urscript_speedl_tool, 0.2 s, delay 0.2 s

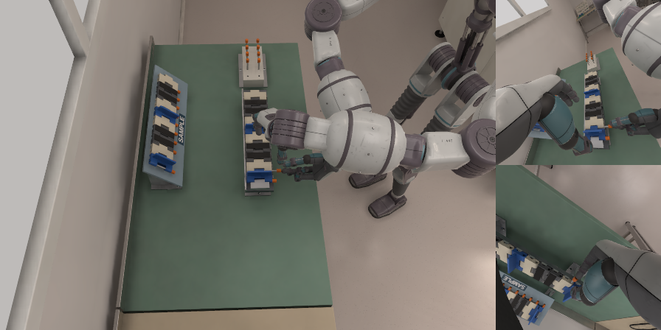R 142 1186 723, -100 3 -2, 3 100 0, 9, tips 21 37 153, 23 79 154, 9 52 89. L 80 1013 700, 0 100 0, 39 0 -92, 94, tips 21 0 153, 30 -115 155, 6 -115 155. Base. Camera 1282, 1 85 53, 100 -1 0

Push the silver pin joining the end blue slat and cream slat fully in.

speedl(in_tool([-0.003, 0.011, 0.049, 0.00, 0.00, 0.00]), a=5) # right
rq_move(237) # right
set_thumb([0.000, 0.000, 0.000]) # right
set_index([0.000, 0.000, 0.000]) # right
set_middle([0.000, 0.000, 0.000]) # right
speedl(in_tool([0.000, 0.000, 0.000, 0.00, 0.00, 0.00]), a=5) # left
rq_move(52) # left
set_thumb([0.000, 0.000, 0.000]) # left
set_index([0.000, 0.000, 0.000]) # left
set_middle([0.000, 0.000, 0.000]) # left
set_base([0.000, 0.000, 0.00])
